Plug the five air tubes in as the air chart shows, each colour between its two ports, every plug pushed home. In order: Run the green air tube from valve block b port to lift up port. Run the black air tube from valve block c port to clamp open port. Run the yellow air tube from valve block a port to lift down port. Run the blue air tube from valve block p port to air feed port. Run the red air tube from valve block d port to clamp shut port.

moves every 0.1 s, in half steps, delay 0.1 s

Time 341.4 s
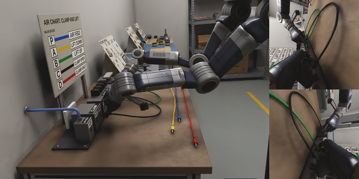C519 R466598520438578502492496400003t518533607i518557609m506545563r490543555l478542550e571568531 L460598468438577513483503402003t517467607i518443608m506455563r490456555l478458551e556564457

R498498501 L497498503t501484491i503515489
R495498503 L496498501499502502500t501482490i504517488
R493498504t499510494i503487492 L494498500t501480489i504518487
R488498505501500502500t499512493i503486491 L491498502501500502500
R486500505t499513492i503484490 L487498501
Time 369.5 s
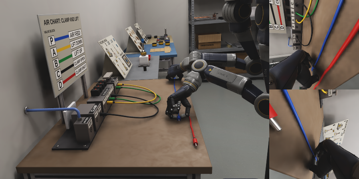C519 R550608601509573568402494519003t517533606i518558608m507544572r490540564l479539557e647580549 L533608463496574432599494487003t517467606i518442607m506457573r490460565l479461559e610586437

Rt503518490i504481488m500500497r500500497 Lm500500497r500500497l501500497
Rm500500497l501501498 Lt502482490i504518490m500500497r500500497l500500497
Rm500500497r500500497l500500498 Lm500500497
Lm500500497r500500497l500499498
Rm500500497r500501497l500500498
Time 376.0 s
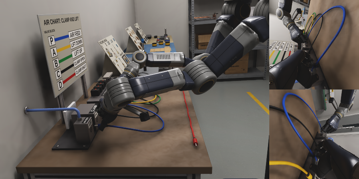C519 R465597486438579503490496401003t517533607i519557609m507546562r489543555l478542551e572566519 L459596436442581512485504401003t517467607i518443608m506455562r490457555l478458550e547558440

R495508505 L494510500499500496500
R497504503500502500500 L496502501
R499500502 L498500501
R499498502
hold
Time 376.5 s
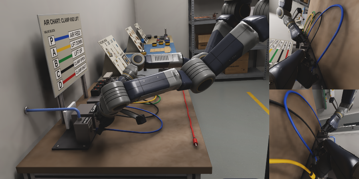C519 R464598486439579504489497401003t517533607i519557609m507546562r489543555l478542551e571565519 L458598435444582512485504401003t517467607i518443608m506455562r490457555l478458550e546556438

hold
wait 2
R502500501500502500500 L501496502
R499500502 L499496502
L498496501500502500500
R497498503 L498498501
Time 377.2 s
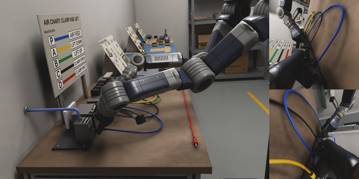C519 R463598487439579504488497401003t517533607i519557609m507546562r489543555l478542551e571564519 L457598435444582512484504401003t517467607i518443608m506455562r490457555l478458550e545555438

R495498503 L495498503
R495498503
L499496502
R501498502
hold
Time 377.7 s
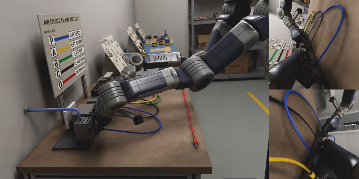C519 R462598487439579504489497401003t517533607i519557609m507546562r489543555l478542551e570563519 L456598436444582513484504401003t518467607i518443608m506455562r490457555l478458550e544554437

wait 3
R499498502
hold
hold
Rt501509495i502488492m500499501r500500501
Rt501511494i502486490
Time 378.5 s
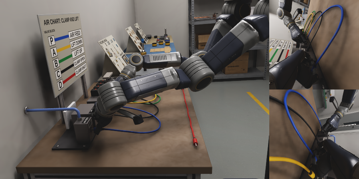C519 R462598487439579504489497401003t517533607i519557609m507546562r489543555l478542551e569563519 L456598436444582513484504401003t518467607i518443608m506455562r490457555l478458550e544554437

Rt501514492i503484488
Rt502516491i504482487 L501498502
R499498502t501512494i502486491m500500499r500500499 L499498502
R497498503i503485490 L498498501499500502500
R495498505499500502500t501514492i504484489 L496498501498500506500t500491495i502510493m500500501
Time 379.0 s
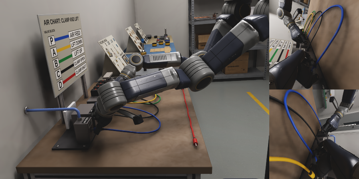C519 R462598487439579504489497401003t517533607i518557608m507545563r490543556l478542551e569563519 L456598436444582513484504401003t518467607i518443608m506455562r490457555l478458550e544553437

R492498506t501516491i504482488 L493498502500500508500t500489494i503511492
R490498508501502504500t501518489i504481486 L491498502502498509500t500487493i503513491
R487498509 L489498501502500509500t500485492i501514490
R485498508501500504500 L486498505501500511500t501484492i499515490
R483498510 L483498502501498511500t502482490i502518488
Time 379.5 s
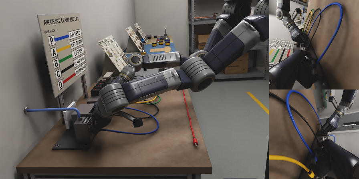C519 R460598487437578505489497401003t518533607i519557608m507545562r490543556l478542551e568562519 L454598435438578513483504401003t518466606i520442607m506455563r490457555l478458550e545554437

R480498511 L481498501
R478498513499502502500 L480498499
R478498513 L478498498499500502500
R480498513 L480498499
R480498513 L482498497
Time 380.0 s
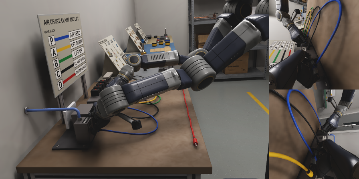C519 R459598487437577505489497401003t519533607i519557608m507545562r490543556l478542551e566560520 L452598436436575514483504402003t520466606i519442607m506455563r490457555l478458550e544553435

Rt501518489i503482488 L486500498499498502500
L487500496
L488500497
hold
hold
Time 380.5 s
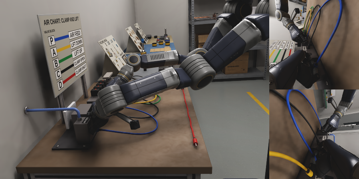C519 R458598487437577505489497401003t520534606i519558608m507545562r490543556l478542551e566560520 L451597436435575514483504401003t520466607i519443607m506455563r490457555l478458550e543552435

L488500497
L485500496
L482500497
Lt500482489i503517490
L483502495
hold
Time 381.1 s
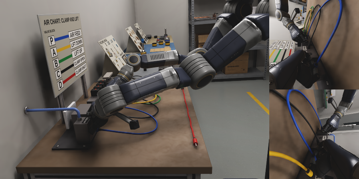C519 R458598487437577505489497401003t520534606i519558608m507545562r490543556l478542551e566560520 L450597436435575514483504401003t520466606i519442607m506455563r490457555l478458550e543551435

hold
hold
R489500511 L492504498
R494498507 L496504501
R501500504 L501504502
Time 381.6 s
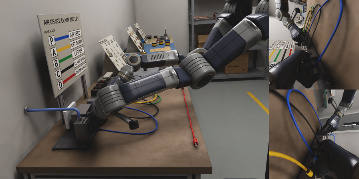C519 R459598487436577505489497401003t520534606i519558608m507545562r490543556l478542551e566561520 L450597436435575514483504401002t520466606i519442608m506455563r490457555l478458550e543552435

R508500502 L508504502
R510500501 L510504503
R512500501 L512504503
hold
R510500501 Li503517488
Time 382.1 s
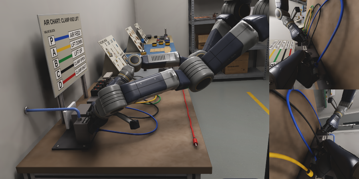C519 R459598487436577505488497401002t518534606i518558609m507545562r490543556l478542551e568563519 L451597436434574513484503401002t519466607i519443608m506455563r490457555l478458550e545554437

hold
hold
R506500500t501509495i502489494 L505504504t500490495i501510494
R504500501t501500500i500499500 L503504503t501500500i500501500
R502500501t500498500i500501500 Lt500502500i500499500
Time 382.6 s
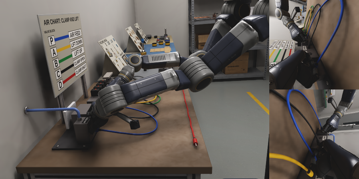C519 R459598487436577505488497401003t518534606i518558609m507545562r490543556l478542551e568562519 L451597436435574513484503401003t519466607i518443608m506455563r490457555l478458550e544554437

R504498501t500497500i500503500 L504502501t500503501i500497500
R515494500t500496501i500504499 L514496502t500504500i500495500e501502511
R527484499t500492501i499509499m500499503r500499502l500499501 L527486501t500507501i500491500m500501503r500501502l500501501e509512521
R535464499t498484501i498515499m500498507r500498506l501497503 L535464499500498500500t498514500i498485499m500501506r500504504l501502505e513518527
R541448503499502502500t497489499i498515499m500498507r500499504l501498506 L540448499500494500500t497511500i498485499m500500506r500501505l500502504
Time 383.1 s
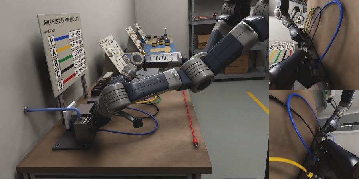C519 R464594487436577505488497401017t518524608i517568608m507543565r490542558l478541552e572565519 L455594435435575513485503401017t519475608i518432608m506456566r490458557l478459552e546556441

R557452520499512502500t498492499i499509499m500500506r501497504l501498505e544532491 L551454497500484500500t497509500i498491499m500500506r500501503l501502506
R572468541500522500500m499501505r500499505l500500502 L561468496500472500500t498504500m500501505r500500506
R574484549500530500500t500499500m499501504l500500502 L566482495500466500500m500501504l501500504
R569494550500536500500r500501503 L564492495500464500500t500500499r500500504l500500502
R566500547500538500500r500500502 L560498494500464500500
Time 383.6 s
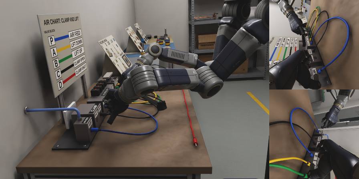C519 R481586497438576519467496406029t516516607i516577607m506544573r490540565l478539558e589577520 L471586433434575496510503401029t516484607i516423607m506456574r490459565l479461559e561569453

R564500547502538501500m500500501r500500501l501500502 L560498494500464500500e571538530
R564500547502538501500 L560498492500464500500e574536525
R565500549502538501500 L560500492500464500500e581536516
R565500549502538501500 L560500494499464502500e586534505
R564500547500538500500 L560498494499464502500
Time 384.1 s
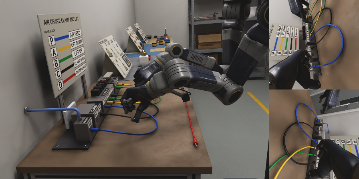C519 R499586511447575540436497423029t516516607i516577607m506544574r490540566l479539559e606584527 L487586430439574473543504410029t516483607i516423607m506456574r490459566l478461559e583580458

R564500547500538500500 L560500492500464500500
R563500549502536501500 L560500492500464500500
R564500547502536501500 L558500491500464500500
R564500547502538501500 L558498491500464500500
R564500547502538501500 L558498491500464500500
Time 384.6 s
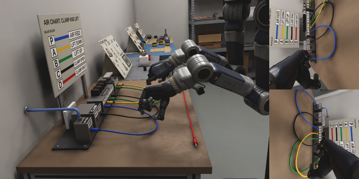C519 R517586524463575556414495449029t516516607i516577607m506544574r490540566l479539559e618586538 L504586427451574454571503430029t516483607i516423607m506456574r490459566l478461559e611586439

R564500547502538501500 L556498493501464502500
R563500549501538498500 L558500493501464502500
R563502550501538498500 L558502491502464501500
R563502550502538501500 L558504491502462501500
R563506549502538501500 L557510491500462500500
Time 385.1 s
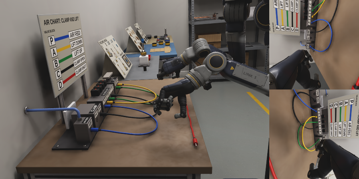C519 R535586538484574565402494482029t516516607i516577607m506544574r490540566l479539559e624586548 L520586424468573440591505458029t516483607i516423607m506456574r490459566l478461559e624581416

R561516548501536498500 L554518492500464500500
R560528546501534498500 L552526492500464500500
R555542542502528499500 L550536491501468498500
R546550536502520499500e526484557 L546542492501476498500
R534544526 L535538493500488500500
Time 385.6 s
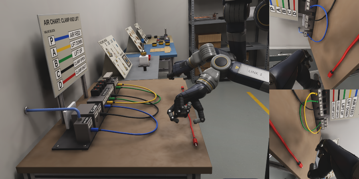C519 R551595550503574568401494510029t516516607i516577607m506544574r490540566l479539559e631583561 L534594421487574434599505486029t516483607i516423607m506456574r490459566l478461559e629577409

R522530517 L524528496500496500500
R514518508 L515518498
R507510504 L509510498
R503506503 L506506500e499494489
L504502499
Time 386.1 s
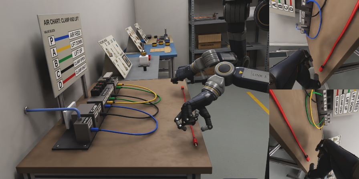C519 R554600553504573568401495511029t516516607i516577607m506544574r490540566l479539559e634580566 L538599421488574433599505488029t516483607i516423607m506456574r490459566l478461559e632574405

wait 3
R502500501
hold
L500500500
hold
L501500498
hold
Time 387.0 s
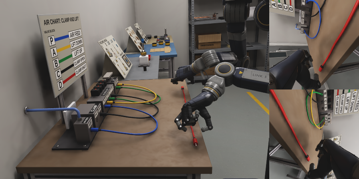C519 R554600553504573568401495511029t516516607i516577607m506544574r490540566l479539559e634580567 L538599420488574433599505488029t516483607i516423607m506456574r490459566l478461559e632573404

hold
R503508505t501504500i501496500 L501510498t501496500i501504500
R502520509500502500500t501505499i501495500 L501520496t501495500i501505500
R503526511t501504500 L502524494i501505500
R501526511t500503500i500495500 L500526492t500497500i500505500
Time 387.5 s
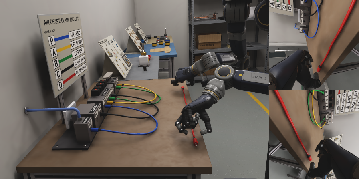C519 R554604554504573568401495512023t517521606i517573607m506544574r490540566l479539559e636579568 L538603419488574433599505488022t517479607i517428607m506456574r490459566l478461559e632573404

R502524509t500502500i500495500 L500526492i500505500
R502522509t500502500i500495500 L500522494i500505500
R502516507i500495500 L501516496t501497500i501505500
R503508503t501503500i501495500 L501508496t501496500i501505500
R502506501t501503500i500495500 Lt501496500i500505500
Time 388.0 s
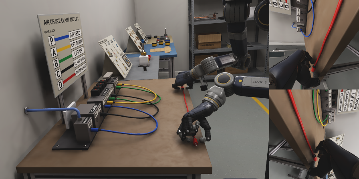C519 R554608556504573568401495512015t516524606i517566608m506543574r490540566l479539559e637578570 L538608418488574433599505488014t516475606i518435608m506456574r490459566l478461559e633572403

Rt502504501i501495500 L501504498t501496500i500505500
Rt502504501i501495500 Lt501497500i500505500
Rt502504500i501495500 Lt502497500i501505500
Rt502504500i500495500 Lt502496500i501505500
Rt501504500i500495500 Lt501496500i500505500
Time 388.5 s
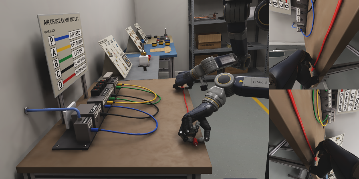C519 R554608556504574568401495512008t516529606i518560608m506543574r490540566l479539559e637578569 L537608418488574433599505488006t517470606i519442608m507456574r490459566l478461559e633572403

Rt501504500i500495500 Lt501496500i500505500
Rt501504500 Li500502499
Rt501501500i500495500 Lt502491496i502509495m500500498r500500498l501500498
Rt502505498i501494497m500500499r500500499l500500499 Lt502485492i503515490m500500497r500500497
Rt503512494i503488493m500500497r500500497l500500497 Lt503483490i504518488m500500497l501500497
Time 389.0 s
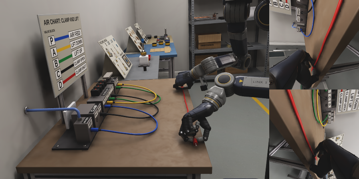C519 R554608556504574568401494512003t517533606i518558608m506543574r490540566l479539559e637578569 L538608418488574433599506488002t517467606i519442608m507456572r490459564l479461558e633572403

Rt503518490i504483488 Lt503482490i504519488m500500497r500500497
Rt502517491i502483489m500500497r500500497l501500497 Lm500500497r500500497l501500497
Rt502518490i501482489m500500497r500500497 Lm500500497
R502506501m500500497l501501498 Lm500500497r500500497l500500498
Rm500500497r500500497l500501498
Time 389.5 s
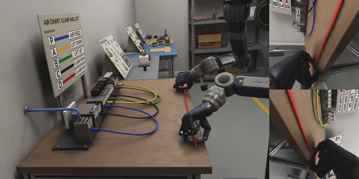C519 R554608556504574568401494512002t516534606i519558608m506544569r490540561l479540555e637578569 L538608418488574434599506488002t517467606i518442608m507456567r491460560l479461554e633572403

R501504502 L502502501m500500497r499499497l500499498
R501492502m500500497r500501497l500500498 L502492501
R502476501 L502476501
R501450498t503516490i504483489m500500497r500501498l500501498 L502448501t502483490i504518488m500499498r500499499l500499499
R501430498t502512493i502487492m500500497r500501498 L499430502500502500500t501488493i503514491m500499498r500499498e490508506
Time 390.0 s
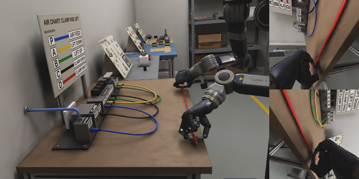C519 R554603556504574568401495512002t517534606i518558608m506544565r490541558l479541552e637579568 L538602418488574433599505488003t518467607i518443608m507456564r490459557l479460552e633572404

R492414500500494500500t501508496i502491495m500501498 L493414502500506500500t500492495i502510494m500499498l500499499e482514514
R482408499500486500500r499501499l500501499 L482408505500512500500r500499499l500499499
R466422501500478500500m500501499r499502499 L467422507500522500500r500498500
R452442501500470500500t502507496 L454442510501532498500t500491495i502511494
R446462500500464500500t502510495i501489493 L447462510501536498500t500489493i503513492
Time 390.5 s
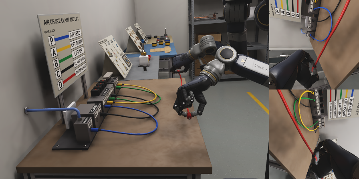C519 R546582556494574567400496496002t517534606i519558608m506545562r490543556l478542551e632583558 L530581420478574437596504472003t518467607i518443609m507455562r490457556l478458551e626579413

R445476497498462499500t502512493i502487492 L447476512500536500500t500487492i503514490
R445488495498462499500t502514492i503486491m500500501 L448488515500538500500t501485491i504516489
R444496491500462500500t502516491i504484490 L448496517500538500500t501483490i504518488
R445502489500462500500t502517489i503483488 L447498519500536500500t501481488i504519486
R444502487499464498500t503518489i504482487 L449500519501536498500
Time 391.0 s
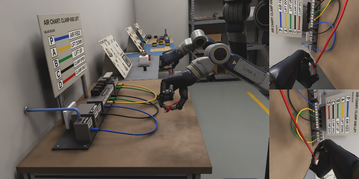C519 R530578554472575560408497461003t518534607i518558608m506545563r490543556l478542551e627586547 L514578424459575448581504441003t518467607i518443609m507455562r490456556l478458551e615585431

R442502484499464498500t502518489 L450502524501538498500e415500649
R443500482498462499500 L447500525500538500500
R443502480498462499500 L447498527500538500500
R442502476500462500500e437490443 L449498527498538499500
R443502472500462500500e434484447 L450500532500536500500
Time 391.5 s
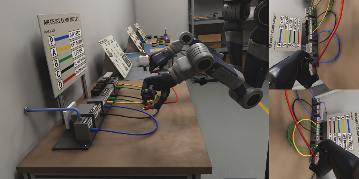C519 R512579548455576546427498432003t518534607i518558608m506545563r490543556l478542551e612585531 L499579432445576466555503416003t517467607i519443609m507455562r490456556l478458551e591582459

R442502470498462499500 L449502534501536498500
R442504470498464499500 L448504538501538498500
R441506467500464500500 L449506542500538500500t502484490i504518488
R439508465500462500500 L451508543500536500500t502482488i504519486e441470504
R440508463498462499500 L450510544502536499500
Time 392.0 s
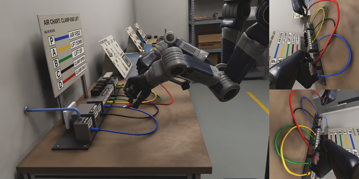C519 R495581538442577527455498411003t518534607i518558608m506545563r490543556l478542551e593579523 L483581444437577488522502403003t517467607i518443609m507455562r490456556l478458551e573574462

R439512465498464499500 L450512546502536499500t501483490i504518488
R440516469498464499500 L451516543501536498500t501485491i504516489
R444520476498466499500 L451520534500534500500t501484490i504518488
R450522486498468499500 L454522525500530500500t502482489i505519486
R460520493500478500500 L463520515500520500500
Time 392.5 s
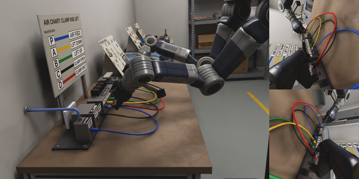C519 R478586530438578506487497401003t518534607i518558608m506545563r490543556l478542551e575570525 L469586455438578509490503401003t517467607i518443609m507455562r490456556l478458551e558565458

R471516498500490500500e470478504 L473516507500510500500
R485510500t501517490i504483489 L486510505t501483489i504518487
R494504500t500512493i503487492m500501499 L495504503t500488493i503514491r499500499
R498502501t499508495i502491494 L498502501t500492495i502511493
hold
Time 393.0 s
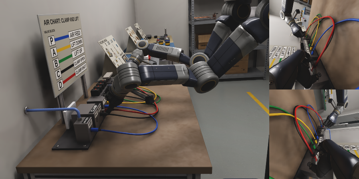C519 R473589529438578503491497400003t518534607i518558608m506546562r490543556l478542551e571567526 L464589456439578512485503401003t517467607i518443609m507455562r490457555l478458550e555563456

hold
Rm500499500
L502498501
hold
L502498501500502500500
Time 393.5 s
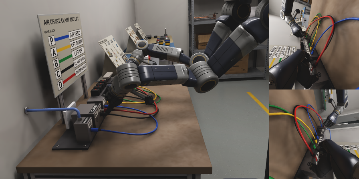C519 R473589529438578503491497400003t517534606i518558608m506545562r490543556l478542551e571567526 L464589456439578512485503401003t517467607i518443609m507455562r489457555l478458550e555563456

hold
R502498499
hold
hold
hold
R502502501 L502500501
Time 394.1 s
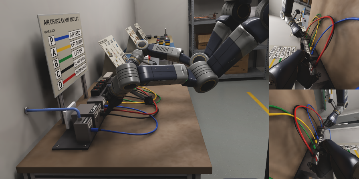C519 R473589529438578503491497400003t517534606i518558608m506545562r490543556l478542551e571567525 L464589456439578512485503401003t517467607i518443609m507455562r489457555l478458550e555563456

R500504500 L502504499
R499512504 L501512498
R496518505 L497520497
R495524505501498498500 L494524498500498500500
R492526506 L492526498e496496499
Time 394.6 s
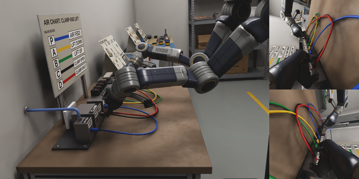C519 R471594530438579503492497400003t517534606i518558608m506545562r490543556l478542551e570567527 L463594456439578512485503401003t517467607i518443609m507455562r489457555l478458550e555563455

R492524506499500498500 L492524498
R493518504 L492518498501500502500
R493510502 L494510498
R495504503 L496504499
R497500503 L498500501
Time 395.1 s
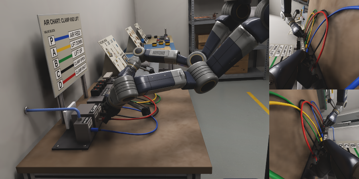C519 R469599531439579502492496400003t517534606i518558608m506545562r490543556l478542551e569566528 L460598455438578512485504401003t517467607i518443609m507455562r489457555l478458550e554562454

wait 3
R502498499
hold
hold
R500498500 L502498501499498502500
L500498500
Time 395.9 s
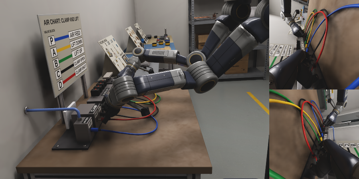C519 R468599531439579502492496400003t517534606i518558608m506545562r490543556l478542551e568566529 L460598455438577512486504401003t517467607i518443609m507455562r489457555l478458550e554562454

R499498502 L498498499
R498498501 L496498501
R496498501 L496498501
R496500501
R498498501 L500498500
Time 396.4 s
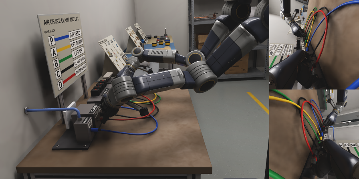C519 R467599531439579502492496400003t517534606i518558608m506545562r490543556l478542551e567565529 L459598455437577511486503401003t517467607i518443609m507455562r489457555l478458550e553562454

hold
hold
hold
R500498500 L500498500
hold
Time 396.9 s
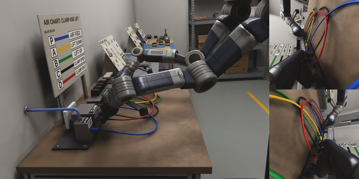C519 R467598531439579502492496400003t517534606i518558608m506545562r490543556l478542551e567564529 L458598455437577511486503401003t517467607i518443609m507455562r489457555l478458550e553561453

R498500501 L498498501499500502500
R496500501501500504500t499507496i502490494 L496498501
R493498502500500506500t499509495i502488493 L492498500501500502500t500491495i503513492m500500501
R491498504502500509500t500511494i503486492 L488498499t500489493i503514490
R486498505501502511500t500513493i503485491 L486498498501500504500t500487492i504516489
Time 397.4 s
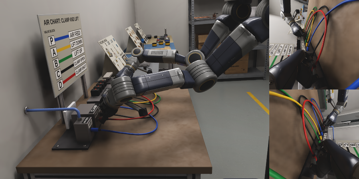C519 R465598532436577503492497400003t517534606i518558608m506545562r490543556l478542551e567565529 L457598455437576512486504401003t517467607i518443608m507455563r489457555l478458550e552561453

R486500506501502511500t501515492i504483489 L486498498t500485492i504518488
R483498508502500509500t501517491i504482488 L484498498t500483490i504519486
R481498507500500506500t501518490i504481487 L480498499t501482490i505520486
R481498509 L478498498499498502500
R481500509 L478498498
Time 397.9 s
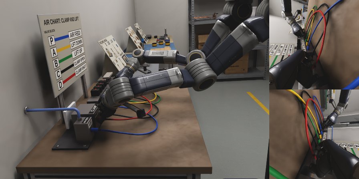C519 R463598532432573503493497400003t518534606i518558608m506545562r490543556l478542551e567564530 L455598456436575513485504401003t518467606i518443608m507455563r489457555l478458550e550559451

R483498510 L481496495
R485498508 L481496495t502481489i504519488
R485498510
hold
R485498510
Rt502518489i504482488 L483498495
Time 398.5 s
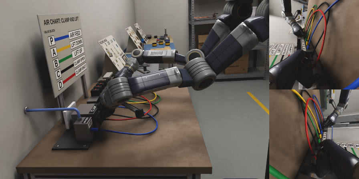C519 R463598532432573502493497400003t518534606i518558608m506545562r490543556l478542551e566564530 L455598456436575513485504401003t520466606i519442608m507455563r489457555l478458550e549559451

hold
R490498508 L488498497
R497498503 L494498498
R504500501 L502498501
R509500498 L508500500
